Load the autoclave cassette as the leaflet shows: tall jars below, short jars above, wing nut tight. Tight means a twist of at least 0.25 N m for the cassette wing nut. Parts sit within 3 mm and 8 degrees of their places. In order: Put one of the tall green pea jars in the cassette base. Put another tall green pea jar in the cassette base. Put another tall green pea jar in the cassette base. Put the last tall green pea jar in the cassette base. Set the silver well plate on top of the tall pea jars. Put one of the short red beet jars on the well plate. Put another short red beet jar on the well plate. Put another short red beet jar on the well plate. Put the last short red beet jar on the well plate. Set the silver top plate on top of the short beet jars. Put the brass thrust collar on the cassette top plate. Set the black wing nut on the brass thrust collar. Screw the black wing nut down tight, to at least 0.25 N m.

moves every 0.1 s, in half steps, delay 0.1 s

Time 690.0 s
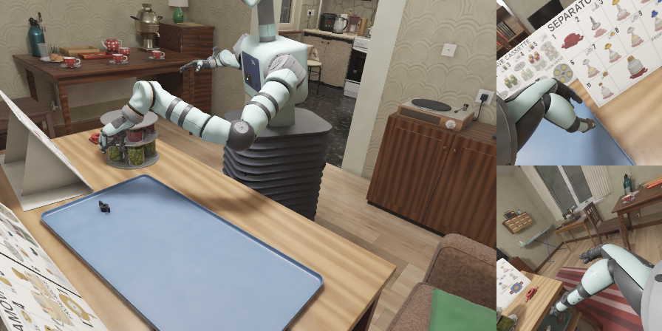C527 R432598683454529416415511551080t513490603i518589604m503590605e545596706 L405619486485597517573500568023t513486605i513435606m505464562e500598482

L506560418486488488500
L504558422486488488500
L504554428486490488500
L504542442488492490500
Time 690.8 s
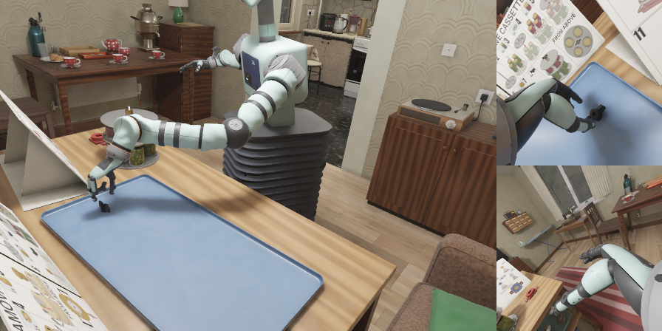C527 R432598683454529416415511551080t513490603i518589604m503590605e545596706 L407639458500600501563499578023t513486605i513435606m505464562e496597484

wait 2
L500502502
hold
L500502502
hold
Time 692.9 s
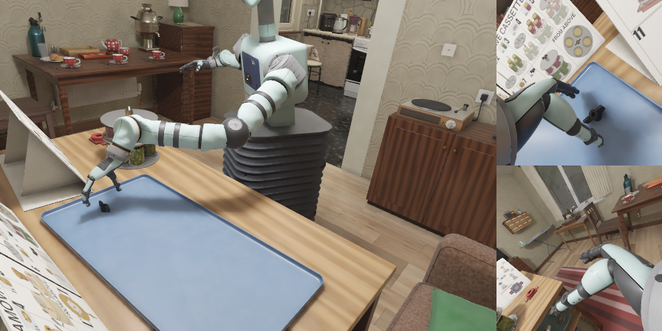C527 R432598683454529416415511551080t513490603i518589604m503590605e545596706 L406639458500600500563500578081t513509603i518412605m503412605e496597484

L500512500t500485500i500514500m500512500
L500514500t500487500i500512500m500512500
L502516500t500488500i500512500m500512500
L502516500t500493500i500511500m500512500
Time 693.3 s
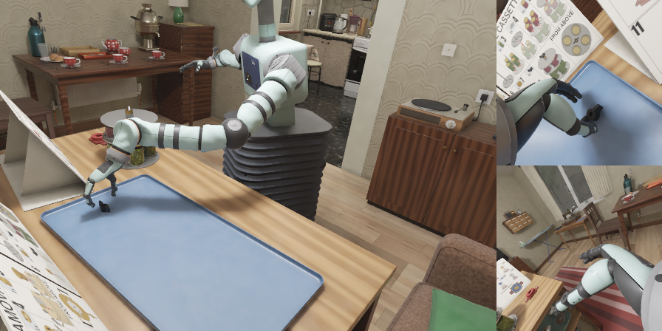C527 R432598683454529416415511551080t513490603i518589604m503590605e545596706 L406642458500600500563500578051t513491604i518428605m503427605e495598485

L502516498t500495500i500505500m500505500
L502516498i500504500m500505500
L502516500t500497500m500501500
L502518500t500501500i500501500
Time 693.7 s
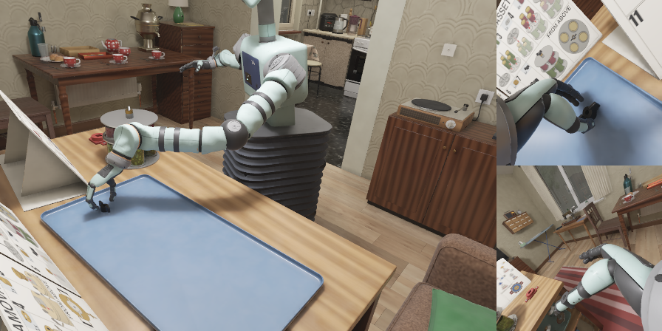C527 R432598683454529416415511551080t513490603i518589604m503590605e545596706 L406645458500600500563500578037t513485604i518436605m503435605e495599485

L502520500t500499500i500501500m500501500
L502518500t500494499i500505499m500503499
L502512500t500499500i500501500m500501500
Lt500501500
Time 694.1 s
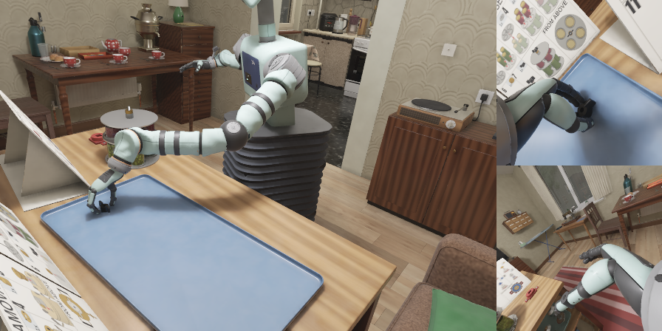C527 R432598683454529416415511551080t513490603i518589604m503590605e545596706 L406649458500600500563500578031t513482604i518439605m503437605e495600486

L500502500
hold
Lt500500501i500501500m500501500
Lt500496500i500505500m500505500
hold
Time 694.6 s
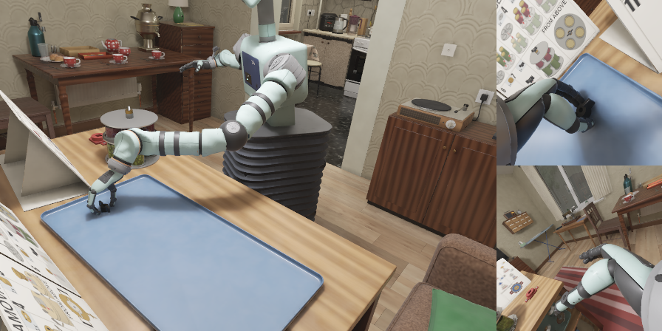C527 R432598683454529416415511551080t513490603i518589604m503590605e545596706 L406649458500600500563500578034t513484604i518438605m503437605e495600486

Lt500495500i500505500m500505500
Lt500496500i500505500m500505500
Lt500496500i500505500m500505500
Lt500496500i500505500m500505500
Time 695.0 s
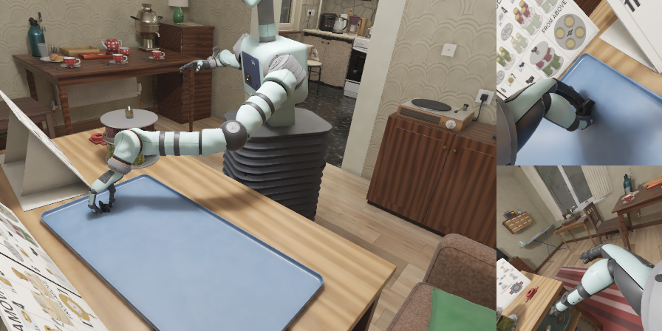C527 R432598683454529416415511551080t513490603i518589604m503590605e545596706 L406649458500600500563500578022t513479604i518445605m503444605e495600486

Lt500496500i500505500m500505500
Lt500501500i501500500m500505500
Lt500498499i500502499m500500499
Lt501492498i500505498m500501499
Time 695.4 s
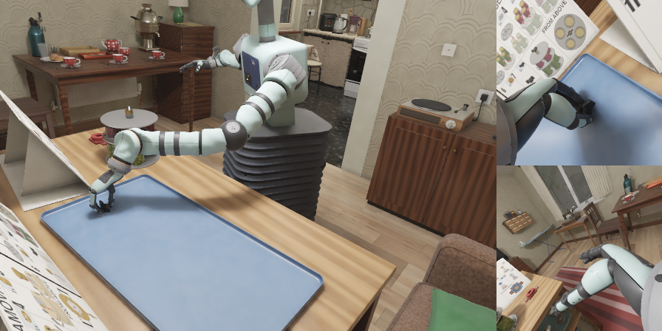C527 R432598683454529416415511551080t513490603i518589604m503590605e545596706 L406649458500600500563500578017t513478605i518447606m503448606e495600486

Lt501487497i499507498m500501499
Lt501489497
L502496502500502500500m500503499
L502488504t501491498i500507498
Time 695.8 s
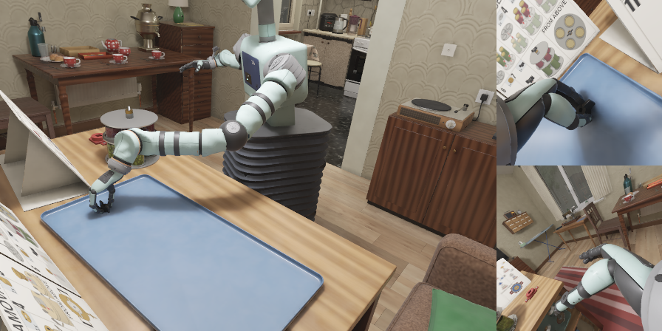C527 R432598683454529416415511551080t513490603i518589604m503590605e545596706 L406649458500600500563500578016t513476604i518448605m503447605e495600486

L502476512500506500500i500508498
L500466522500512500500m501504499
L498458538500520502500t501490497
L498452550500528502500t501488497
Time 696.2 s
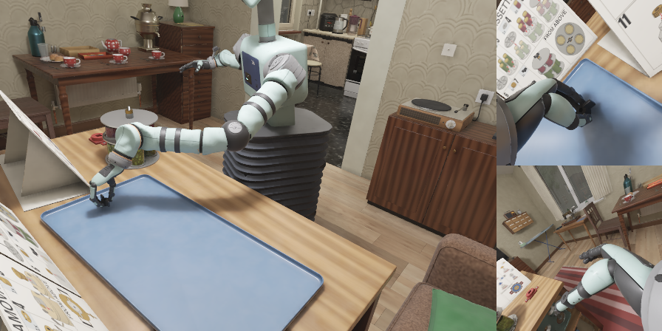C527 R432598683454529416415511551080t513490603i518589604m503590605e545596706 L406644461500600500567500574015t513476604i518448605m503448605e496600485

L500450560500534500500t501487496i499508497m500504498
L498448566500536498500i499509497
L496446566500536498500
L496446566502536500500
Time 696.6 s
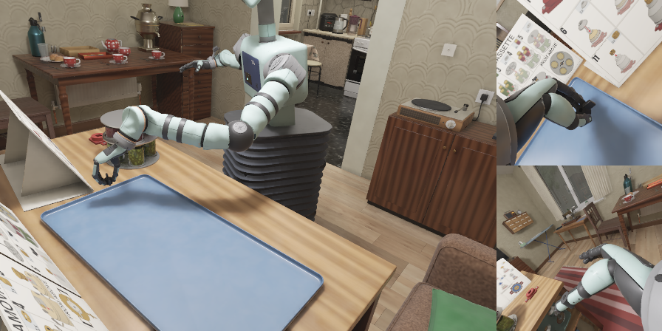C527 R432598683454529416415511551080t513490603i518589604m503590605e545596706 L405633473500600499583501556015t512476604i518449605m504448605e499598482

L498446566502536500500
L498446566502538500500e488472492
L498446566502538500500
L498446568502536500500
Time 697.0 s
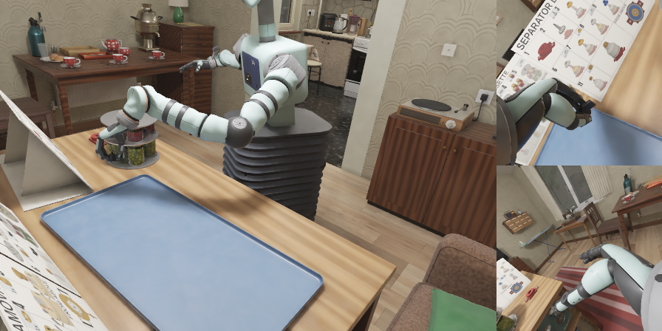C527 R432598683454529416415511551080t513490603i518589604m503590605e545596706 L404621487499600499595501532015t512476604i518449605m503448605e498594481

L498446568500536498500
L496444568500538498500
L496446568502538500500
L498446566502536500500
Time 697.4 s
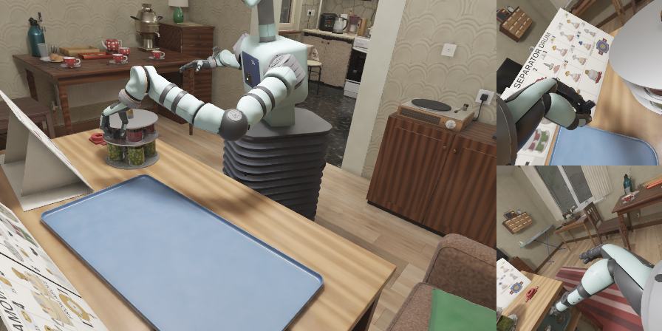C527 R432598683454529416415511551080t513490603i518589604m503590605e545596706 L403609502500600499600500504015t512476604i518449605m503448605e493589481

L498450566500536500500
L498456566500536500500
L498466566502536500500
L498476564502536500500
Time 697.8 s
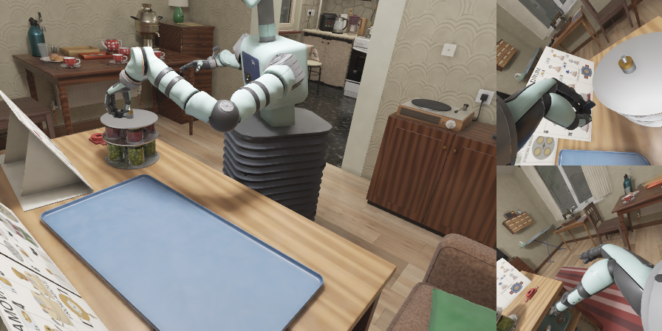C527 R432598683454529416415511551080t513490603i518589604m503590605e545596706 L403598517500600499597500476015t512476604i518449605m503448605e487584484

L498488566500536500500
L498496566500536500500
L498500564502536500500t503487497
L498502564502536500500e468502538
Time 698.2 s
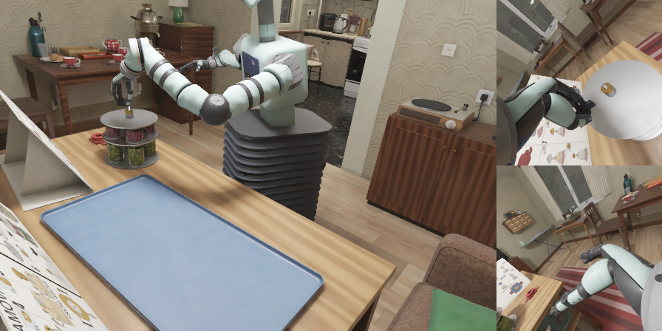C527 R432598683454529416415511551080t513490603i518589604m503590605e545596706 L402594532500600499587500451015t512476604i518449605m503448605e480582490

L500506556500532500500
L500510546500526500500
L500512532500518500500
L502514518500510500500
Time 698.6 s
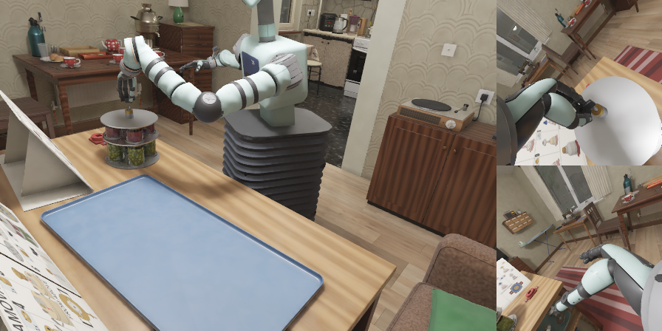C527 R432598683454529416415511551080t513490603i518589604m503590605e545596706 L401595544500600499573500431015t513476605i518449605m503448605e475584497

L502512506
hold
hold
hold
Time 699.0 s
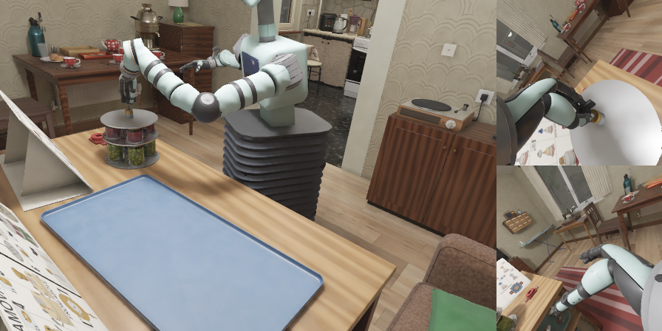C527 R432598683454529416415511551080t513490603i518589604m503590605e545596706 L401597547500600499569499428015t513476605i518448605m503448605e474585499

hold
L504500498
hold
L504500498
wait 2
L502504498502500500500
L502506498504500500500
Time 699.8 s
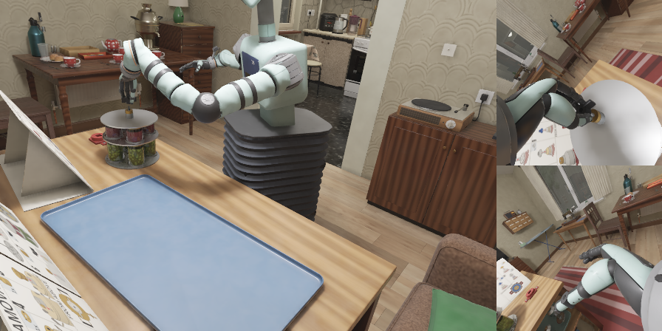C527 R432598683454529416415511551080t513490603i518589604m503590605e545596706 L401597547500600499569500428015t513476605i518449605m503448605e474585499

L500508498504500500500
L500510498504500500500
L500510498504500498500t501487496
L502510498
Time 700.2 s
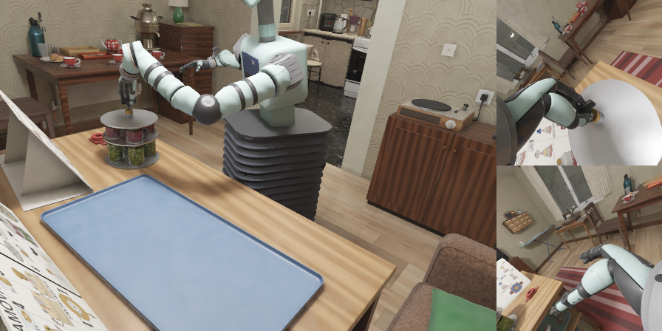C527 R432598683454529416415511551080t513490603i518589604m503590605e545596706 L400599546501600502569501428015t513476605i518449605m503448605e475586499

L502512500
L502514500
L502514498
L502512498
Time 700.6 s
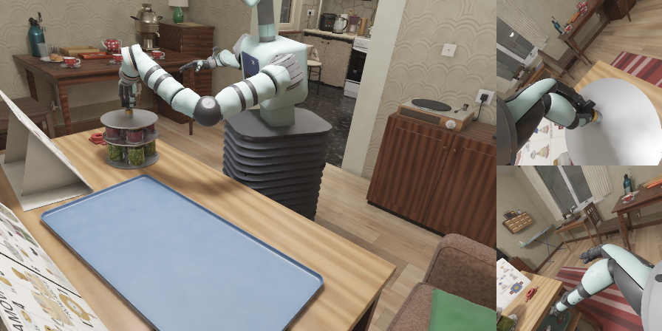C527 R432598683454529416415511551080t513490603i518589604m503590605e545596706 L400601547501600503570501428015t513476604i518449605m503448605e475587499

L504508498
hold
L502504498
hold
L502502498500506500500
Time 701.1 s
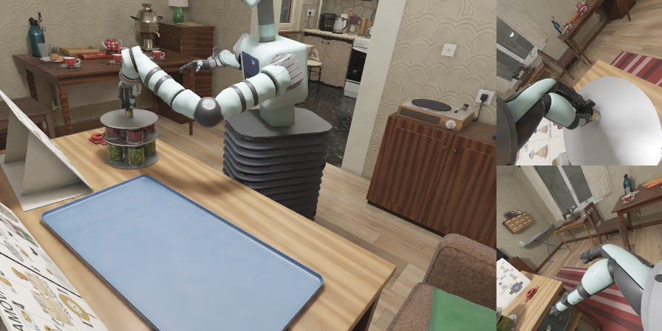C527 R432598683454529416415511551080t513490603i518589604m503590605e545596706 L400602546501600503570501428015t513475604i518448606m503448605e475588499

L502502498500534502500
L502504498500562502500
L502502500502576502500
L502502500502572504500
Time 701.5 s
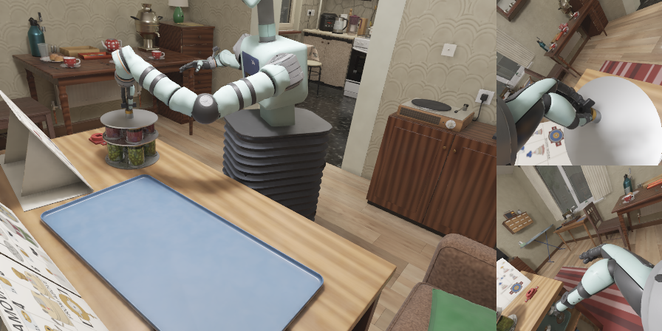C527 R432598683454529416415511551080t513490603i518589604m503590605e545596706 L400602546501600503544502410015t514475604i518448606m503448605e473586502

L502502500502546502500
Lt498488496i499510496m500503499
hold
hold
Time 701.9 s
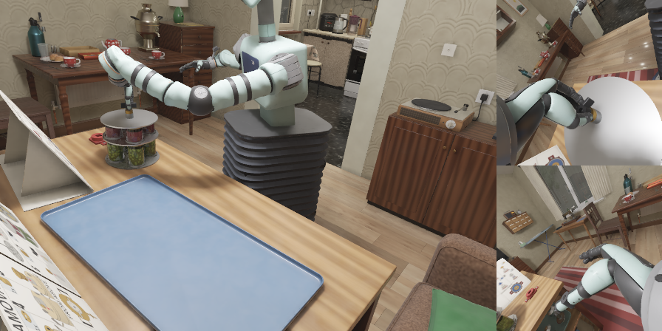C527 R432598683454529416415511551080t513490603i518589604m503590605e545596706 L400602546501600504517503402015t515476604i518448605m503448605e469582507

Lt499494499i500505499m500501500
Lt501500500i500500501m501500500
Lt500501500i500499500m500499500
Lt500501500i500498500m500498500
Lt500502500m500497500
Lt500502500i500497500m500497500
Lt499508500i500491500m500491500
Lt498513500i500486500m500486500
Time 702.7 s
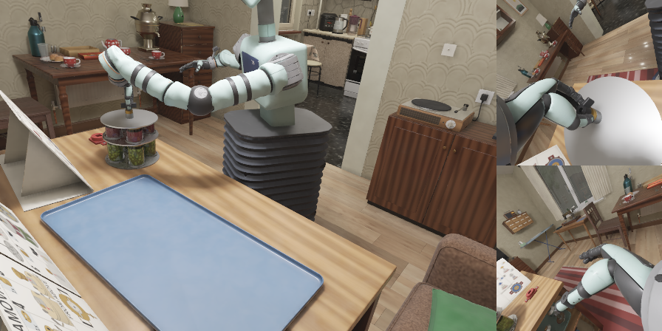C527 R432598683454529416415511551080t513490603i518589604m503590605e545596706 L400602547501600504517503402021t516479605i518446606m503445605e468582507

Lt498517500i500482500m500482500
Lt498513500i500486500m500485500
Lm500491500
hold
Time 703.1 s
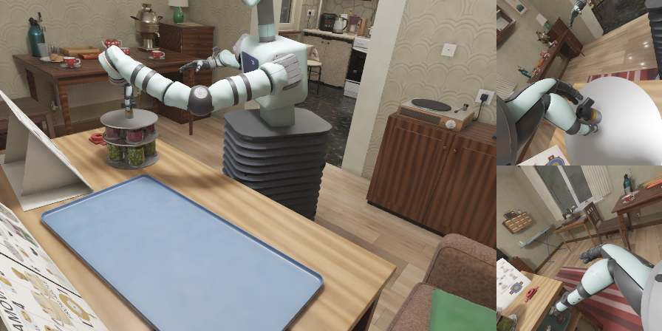C527 R432598683454529416415511551080t513490603i518589604m503590605e545596706 L400602547501600504517503402053t513494605i518428606m503428605e468582507

hold
hold
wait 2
L486496506496500502500
L470492516492500504500
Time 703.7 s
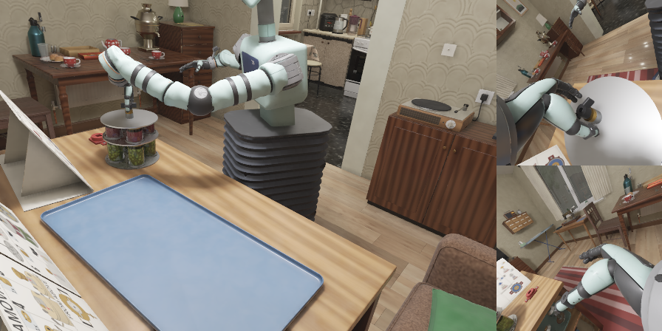C527 R432598683454529416415511551080t513490603i518589604m503590605e545596706 L400602547501600503517503402060t513497605i518425606m503424605e468582507

L470494524
L478498528
L488500530
L498500530
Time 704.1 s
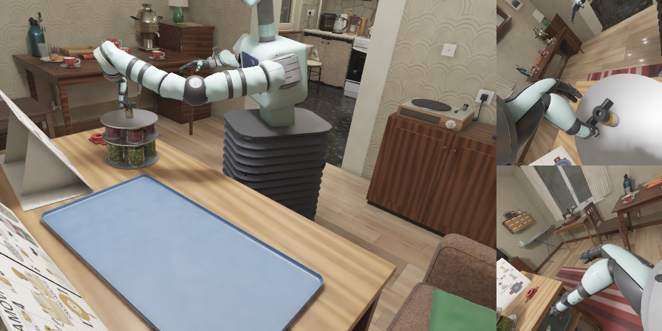C527 R432598683454529416415511551080t513490603i518589604m503590605e545596706 L393601552500600500517500401061t513498605i518425606m503424605e464577515

L508500528
L514500528t500496500
L520502522t502496500
L526502516t503495500
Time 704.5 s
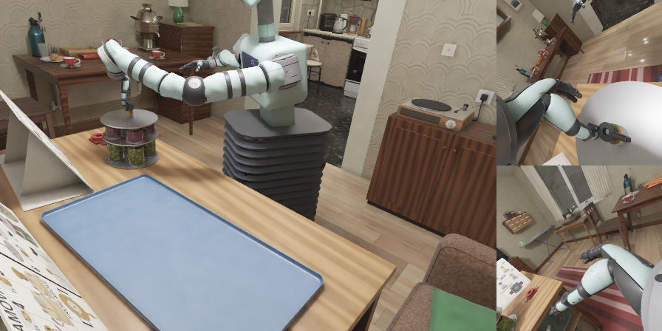C527 R432598683454529416415511551080t513490603i518589604m503590605e545596706 L395601558500600500517500401062t511500604i518425606m503424605e463578517

L528500508
L530502500500500500500
L530502492t505497501
L528502484t506499501
